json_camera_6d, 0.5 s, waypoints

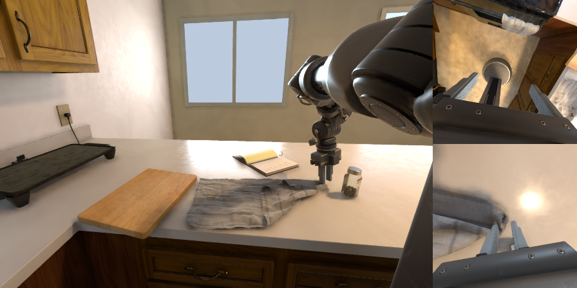R 436 140 828, 14 94 29, 90 -25 35, 27. L -204 25 22, 2 95 31, 9 -31 95, 110. Camera 432, -2 -95 -31
{"right": {"position": [0.436, 0.140, 0.828], "rotation": [-0.403, -0.215, 0.890, 0.904, -0.247, 0.349], "gripper": 0.027}, "left": {"position": [-0.204, 0.025, 0.022], "rotation": [-0.996, -0.011, 0.086, 0.085, -0.312, 0.946], "gripper": 0.110}}

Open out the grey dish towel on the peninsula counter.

{"right": {"position": [0.383, 0.113, 0.816], "rotation": [-0.060, -0.293, 0.954, 0.994, -0.105, 0.030], "gripper": 0.030}, "left": {"position": [-0.205, 0.025, 0.021], "rotation": [-0.996, -0.011, 0.086, 0.085, -0.313, 0.946], "gripper": 0.110}}
